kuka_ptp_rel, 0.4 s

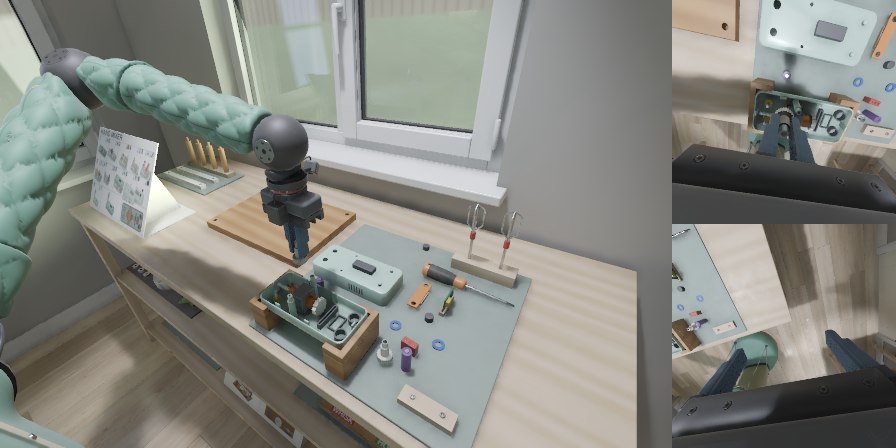R joints -3 118 22 115 -57 93 -148, 563 -478 318, 0 0 -100, 0 -100 0, 110. L joints 127 39 -111 125 116 -77 82, 571 79 178, 0 -1 -100, 6 -100 1, 14. Torso joints 452. Base. Camera 263 -335 553, 60 59 -54, 67 -74 -7

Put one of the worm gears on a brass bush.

R: PTP_REL {A1 -0.04, A2 -0.04, A3 -0.02, A4 -0.14, A5 0.00, A6 0.04, A7 -0.13}
L: PTP_REL {A1 -0.96, A2 2.79, A3 -1.88, A4 3.54, A5 -3.20, A6 1.51, A7 0.29}
L: GRIP(0.0)
SET_base({forward 0.0, left 0.0, turn_left -0.05})
